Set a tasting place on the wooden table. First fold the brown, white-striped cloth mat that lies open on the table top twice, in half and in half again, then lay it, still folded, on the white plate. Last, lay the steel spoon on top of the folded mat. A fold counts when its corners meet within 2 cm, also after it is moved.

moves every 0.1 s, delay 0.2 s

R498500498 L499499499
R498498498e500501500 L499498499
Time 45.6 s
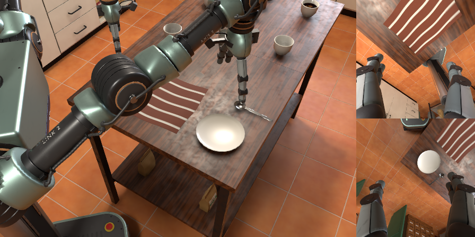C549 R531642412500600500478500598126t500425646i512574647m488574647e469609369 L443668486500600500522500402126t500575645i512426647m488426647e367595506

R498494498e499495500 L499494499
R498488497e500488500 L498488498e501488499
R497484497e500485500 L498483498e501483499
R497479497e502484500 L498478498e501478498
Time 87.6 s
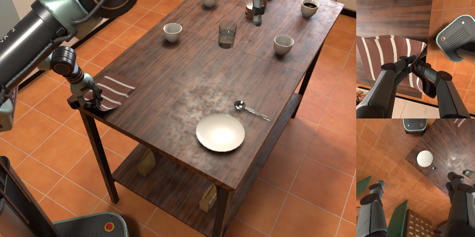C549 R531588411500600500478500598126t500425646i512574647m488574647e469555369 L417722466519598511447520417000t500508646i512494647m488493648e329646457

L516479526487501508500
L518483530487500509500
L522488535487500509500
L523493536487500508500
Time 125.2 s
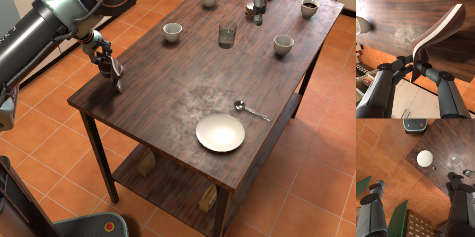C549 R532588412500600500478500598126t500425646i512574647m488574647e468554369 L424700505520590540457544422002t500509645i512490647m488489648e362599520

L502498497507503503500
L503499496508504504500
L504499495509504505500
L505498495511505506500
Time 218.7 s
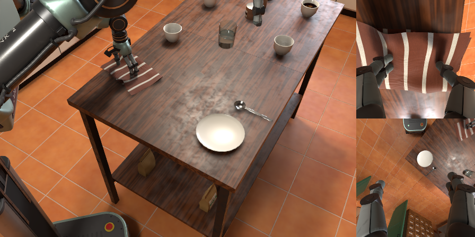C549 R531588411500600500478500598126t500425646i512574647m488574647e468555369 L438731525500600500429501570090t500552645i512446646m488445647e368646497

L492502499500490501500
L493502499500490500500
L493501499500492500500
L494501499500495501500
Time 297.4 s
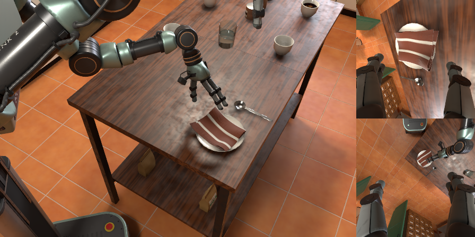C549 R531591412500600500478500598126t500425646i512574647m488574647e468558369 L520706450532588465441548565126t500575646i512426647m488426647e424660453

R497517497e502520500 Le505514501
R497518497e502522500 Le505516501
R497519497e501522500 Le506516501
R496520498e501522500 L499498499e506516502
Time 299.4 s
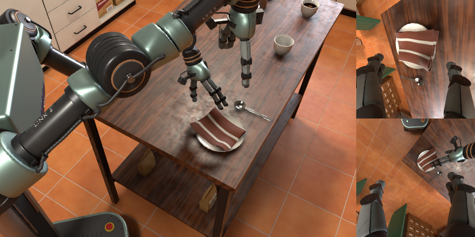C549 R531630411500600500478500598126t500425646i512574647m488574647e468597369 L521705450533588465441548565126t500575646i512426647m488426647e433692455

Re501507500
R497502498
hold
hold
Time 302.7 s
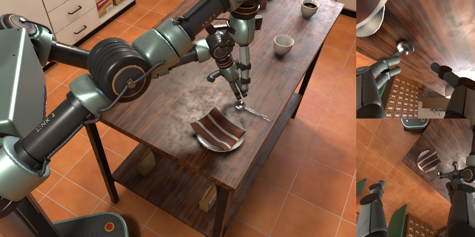C549 R531633412500600500478500598126t500425646i512574647m488574647e468599369 L551718478540592508476502597059t500539638i512462639m488462639e450674457

L503502502
hold
L498499499
hold
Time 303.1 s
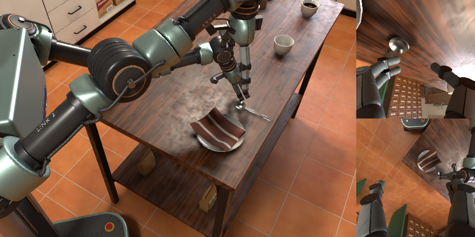C549 R532633412500600500478500598126t500425646i512574647m488574647e468599369 L555721481542590513480495598059t500539638i512462639m488462639e452672457

L498500500
L498506501
L498513502
L497517502
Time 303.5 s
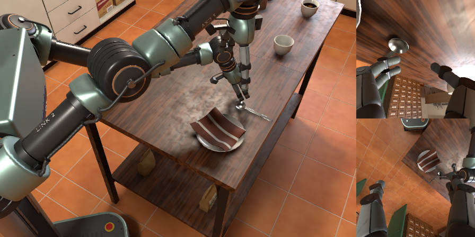C549 R531633412500600500478500598126t500425646i512574647m488574647e468599369 L555722481542590513480495598059t500539638i512462639m488462639e452672457

L497516502
L497514501
L497509501501500500500
L493503503
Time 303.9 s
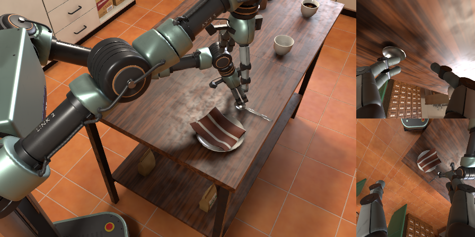C549 R531633412500600500478500598126t500425646i512574647m488574647e468599369 L555729482542590513480495598059t500539638i512462639m488462639e452672457

L485501506
L477501512
L470500517
L467500520
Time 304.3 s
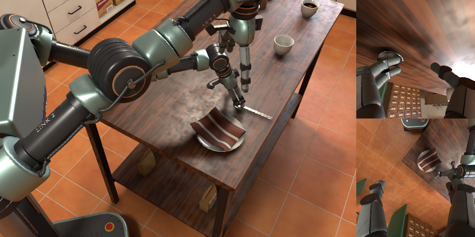C549 R531633411500600500478500598126t500425646i512574647m488574647e468599369 L551730484542590514480495598060t500539638i512462639m488462639e450675458

L465499520
L465499520
R497500497 L465499520
L465500521
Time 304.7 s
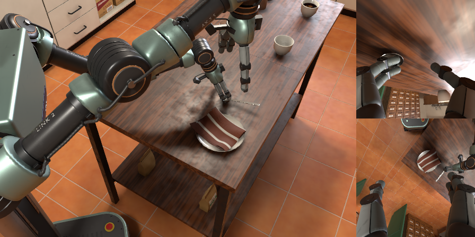C549 R531633412500600500478500598126t500425646i512574647m488574647e468599369 L538731492542590514480495598060t500539638i512462639m488462639e439687462

L465500521
L467499520
L470499518
L475499514
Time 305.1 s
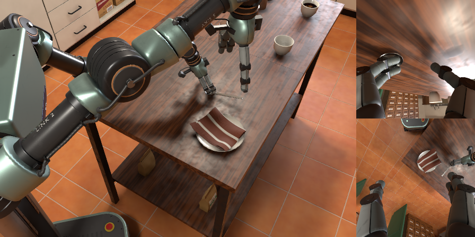C549 R531633412500600500478500598126t500425646i512574647m488574647e468599369 L523731502542590514480495598060t500539638i512462639m488462639e424696472

L482498510
L491489504
L497480500500501501500
L503479495500505503500
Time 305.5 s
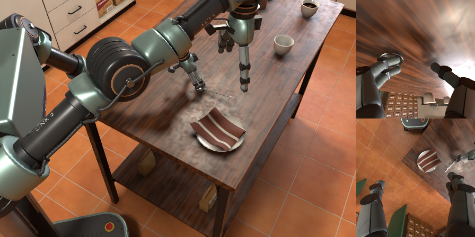C549 R531633412500600500478500598126t500425646i512574647m488574647e468599369 L515730507542590514480495598060t500539638i512462639m488462639e417698476

L505486491500510505500
L507493488500513507500
L507497488501514508500
L507498488501514508500
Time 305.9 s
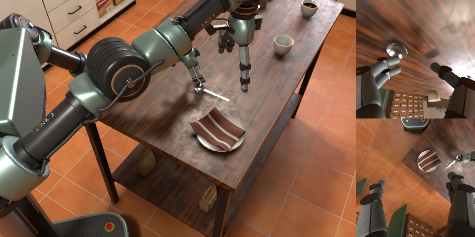C549 R531633412500600500478500598126t500425646i512574647m488574647e468599369 L516724505538592510489494599060t500539638i512462639m488462639e421695477

L507498488501514508500
L507498488500514507500
L506498488500514507500
L507499487501513507500
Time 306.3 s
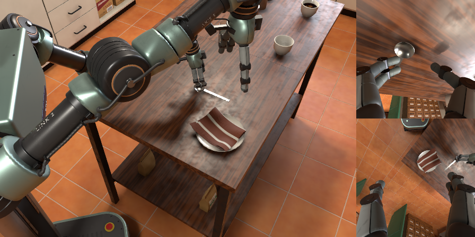C549 R531633412500600500478500598126t500425646i512574647m488574647e468599369 L520724500528596503513493599060t500539638i512462639m488462639e431690474

L507498487501513508500
L507498488501514508500
L507498488500514508500
L507499487500514507500
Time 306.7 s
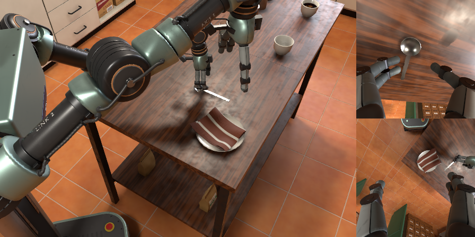C549 R531633412500600500478500598126t500425646i512574647m488574647e468599369 L523724496518598500530495595060t500539638i512462639m488462639e437685471

L506498488501513507500
L505499490501511506500
L503498493501508504500
L501498495500505502500
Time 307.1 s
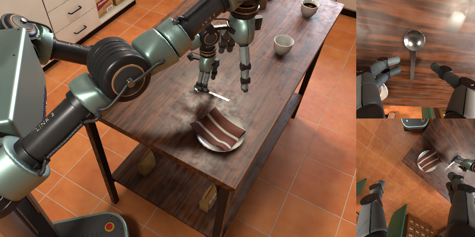C549 R531633412500600500478500598126t500425646i512574647m488574647e468599369 L526724491506600498550499586060t500539638i512462639m488462639e446676468

hold
hold
hold
hold
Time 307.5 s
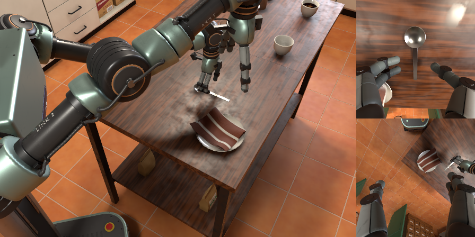C549 R531633412500600500478500598126t500425646i512574647m488574647e468599369 L526724490504600497554500584060t500539638i512462639m488462639e448674467

L499502499t500498497i500504494m500504494
L498504499500499500500t500489492i500512492m500512492
L498505499i500512493
L498504499501499500500t500491494i500511496m500510496
L499504499t500496498m500507499
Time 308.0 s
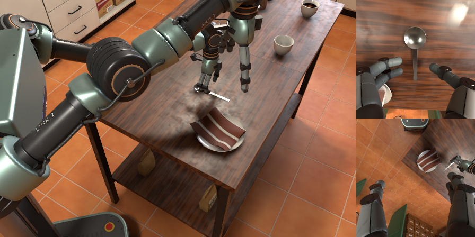C549 R531633412500600500478500598126t500425646i512574647m488574647e468599369 L526725490504600497553500585047t500533633i512469633m488469633e448674467

L499505499500499500500i500506499m500506499
L498505499t500498500
L498504499500499500500t500496500
L498504499t500494500i500499500
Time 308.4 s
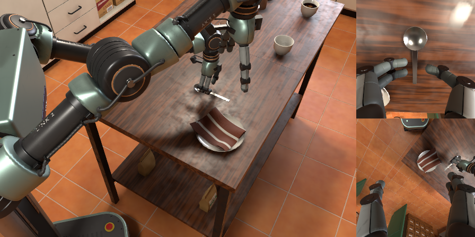C549 R531633412500600500478500598126t500425646i512574647m488574647e468599369 L526728490504600498552500585032t500527629i512478630m488478631e448674467

L499504499t500493499i500501499m500502499
L498505499t500501500i500501500m500501500
L498505498500499500500t500500499i500503499m500503499
L498506498t500502501i500499501m500499501
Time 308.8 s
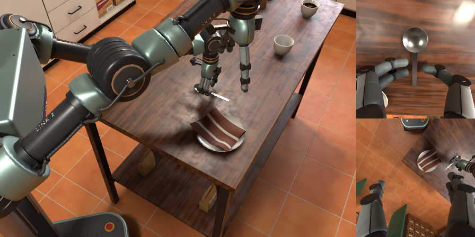C549 R531633412500600500478500598126t500425646i512574647m488574647e468599369 L526730490504600498552500586024t500521629i512479630m488480630e448674467

L499506499t500499501i500500501
L498506499i500499501
L498507499t500499500
L498507499
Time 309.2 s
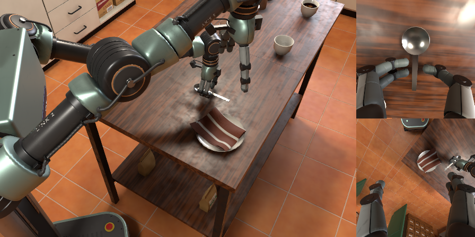C549 R531633412500600500478500598126t500425646i512574647m488574647e468599369 L526733490504600498551500586025t500522630i512480631m488480631e448674467

L499506499
L499504499
hold
hold
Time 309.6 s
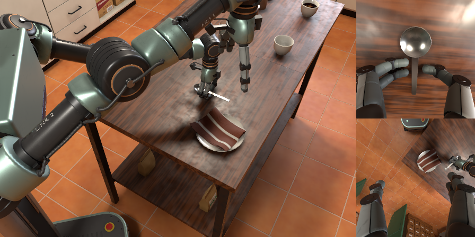C549 R531633411500600500478500598126t500425646i512574647m488574647e468599369 L526736490504600498551500586024t500521629i512480630m488479631e448674467

L498503499
hold
Lt500501501
Lt500497500i500503501m500504500
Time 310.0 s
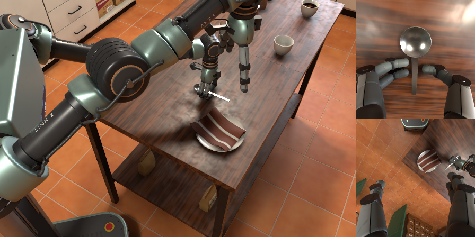C549 R531633411500600500478500598126t500425646i512574647m488574647e468599369 L526736490504600498551500586024t500521629i512480630m488479630e448674467

Lt500496500i500504501m500505500
hold
Lt500497500i500504501m500505500
Li500504501m500505500
Lt500498500
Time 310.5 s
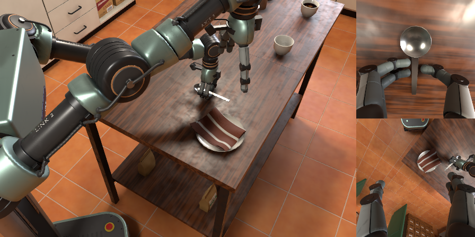C549 R531633411500600500478500598126t500425646i512574647m488574647e468599369 L526736490504600498551500586017t500518629i512483629m488484630e448674467

Lt500497500i500504501m500505500
Lt500497501i500504501m500505500
Lt500497501
Lt500501500i500499501m500499500
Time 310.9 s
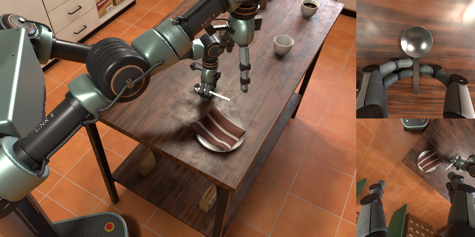C549 R531633411500600500478500598126t500425646i512574647m488574647e468599369 L526736490504600498551500586010t500515629i512487629m488489630e448674467

L498503499t500499499i500500499m500501499
Lt500498498i500501499m500502498
Lt500498499i500501500m500502499
hold
Lt500498500
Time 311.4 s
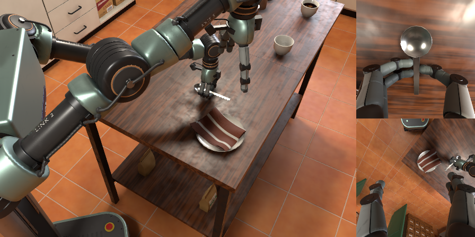C549 R531633411500600500478500598126t500425646i512574647m488574647e468599369 L526736490504600498551500586009t500515628i512488629m488489630e448674467

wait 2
L497498499
L497494499
L498491499
L499488499
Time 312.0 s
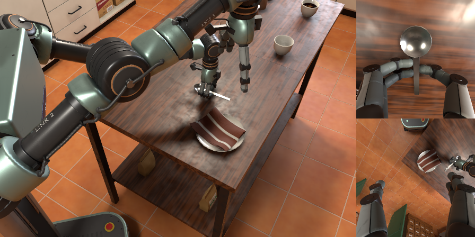C549 R531633411500600500478500598126t500425646i512574647m488574647e468599369 L526736490504600498551500586009t500515629i512488629m488489630e448674466

L498487499
L498485499t500497499i500503499m500503499
L498483499
L499481499
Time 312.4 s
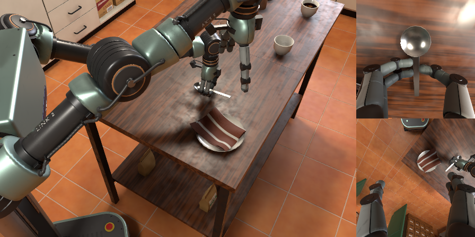C549 R531633412500600500478500598126t500425646i512574647m488574647e468599369 L526732490504600498551500586009t500515629i512487630m488489630e448675467

L499480499
L499479499
L498481499
L498484498
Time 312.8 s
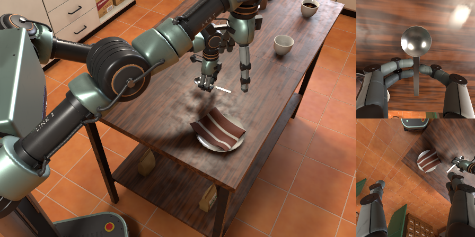C549 R531633412500600500478500598126t500425646i512574647m488574647e468599369 L526724490504600498551500586008t500514629i512488630m488490630e448674467

L498490498
hold
hold
hold
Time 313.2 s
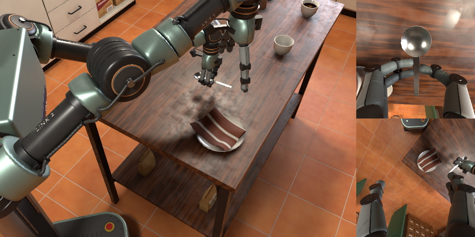C549 R531633412500600500478500598126t500425646i512574647m488574647e468599369 L526719490504600498551500586008t500514629i512488630m488490630e448673467

hold
L500496488499500501500
L501492475498501501500
L503488464496502501500
L504488457495502501500
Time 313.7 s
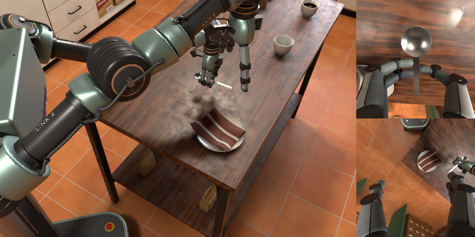C549 R531633412500600500478500598126t500425646i512574647m488574647e468599369 L526719487503600497551501586008t500514629i512488630m488490630e449673467

L504489456495502502500
L503492454495502502500
L502496457495502502500
L502500457495502501500
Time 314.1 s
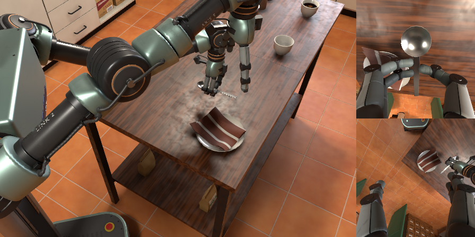C549 R531633411500600500478500598126t500425646i512574647m488574647e468599369 L528715470501599490554508584008t500514629i512488630m488490630e451673459

L502503459495502501500
L502506460496502501500
L501507461496501501500
L501508463496501501500
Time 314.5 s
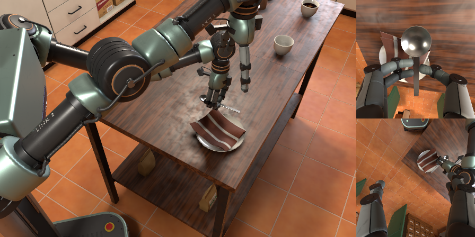C549 R531633412500600500478500598126t500425646i512574647m488574647e468599369 L530716452498599483556515582008t500514629i512488630m488490630e453672451

L500512470
L500515480498501500500
L499517489
L499515496
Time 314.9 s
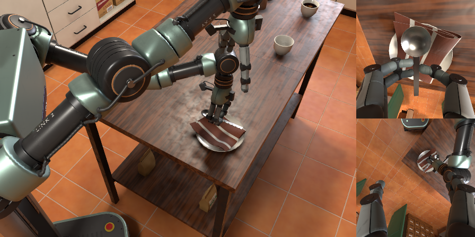C549 R531633411500600500478500598126t500425646i512574647m488574647e468599369 L531720439497598479557519580008t500514629i512488630m488490630e453672445

L498512499m500502500
L498512500
L498511499
L498510500
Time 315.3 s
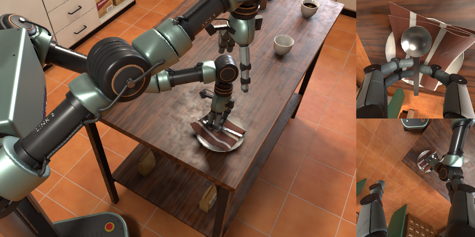C549 R531633412500600500478500598126t500425646i512574647m488574647e468599369 L531727437497597478557520580009t500514629i512488630m488489631e453673444

L498506500
hold
hold
hold
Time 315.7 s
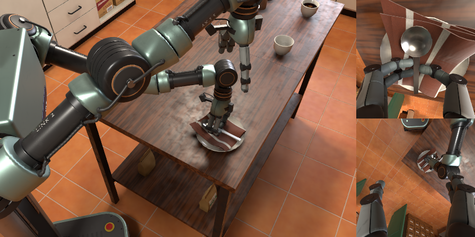C549 R531633411500600500478500598126t500425646i512574647m488574647e468599369 L531731437497597478557520580009t500514629i512488630m488489631e453673444

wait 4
Lt500498499i500501499m500502499
Lt500501500i500501500m500501500
Lt500502500i500498500m500498500
Lt500503500i500497500m500497500
Lt500504500i500495500m500495500
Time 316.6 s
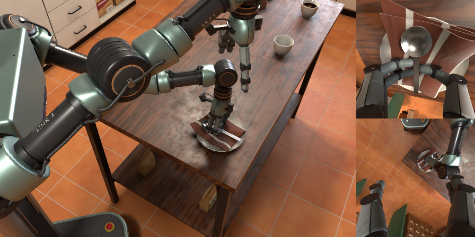C549 R531633411500600500478500598126t500425646i512574647m488574647e468599369 L531731437497598478557520580010t500515629i512488630m488489631e453673444

Lt500507500i500492500m500490500
Lt500514500i500484500m500484499
Lt500518506i500482507m500478507
Lt500515508i500485507m500482508
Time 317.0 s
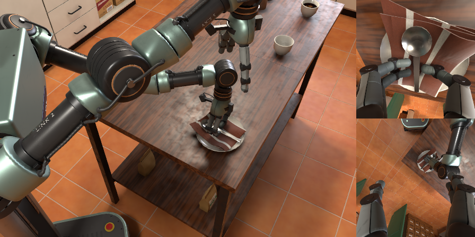C549 R531633411500600500478500598126t500425646i512574647m488574647e468599369 L531730437497598478557520580021t500521629i512482630m488482631e453673444

Li500490506m500489506
Lt500504503i500494503
Lt500504501
Lm500499500
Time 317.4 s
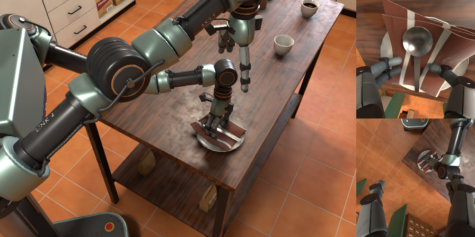C549 R531633411500600500478500598126t500425646i512574647m488574647e468599369 L531730437497598478557520580055t500535636i512464637m488463638e453673444

Lt500505500i500499501
hold
Lt500504500
Lt500504500
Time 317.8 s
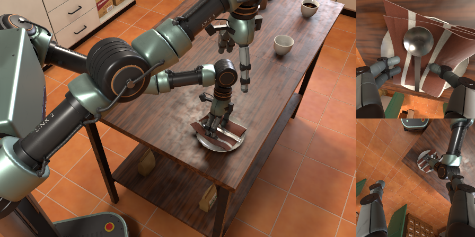C549 R531633411500600500478500598126t500425646i512574647m488574647e468599369 L531730437497598478557520580057t500536636i512462638m488462638e453673444

L497500500
L498498500
L498497500
L498496500t500502501
L498494500t500501501
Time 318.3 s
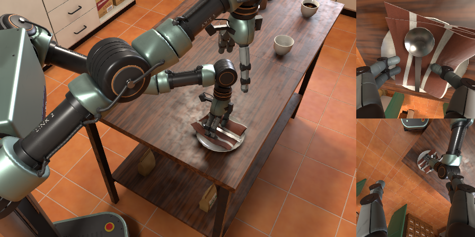C549 R531633411500600500478500598126t500425646i512574647m488574647e468599369 L531730437497598478557520580059t500539635i512462639m488462638e452673444

L498492499t500500501
L498491499t500499502
L498488499
L499483500
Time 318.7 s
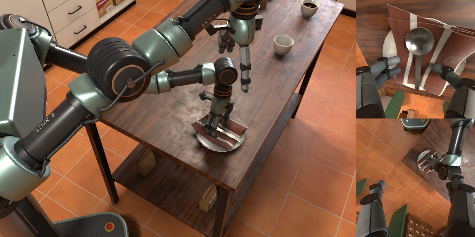C549 R531633411500600500478500598126t500425646i512574647m488574647e468599369 L530728437497598478557520580061t500540636i512462639m488462638e452673443

L499477501
L498474503
L497472509
L496473518
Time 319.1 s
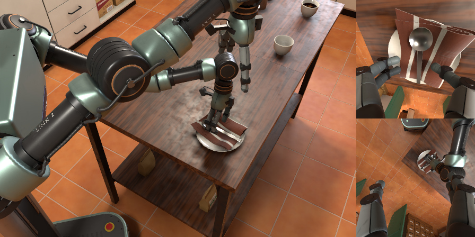C549 R531633411500600500478500598126t500425646i512574647m488574647e468599369 L531720437497598478557520580060t500539638i512462639m488462638e453672444

L495477528
L494482537
L493486542
L493487541
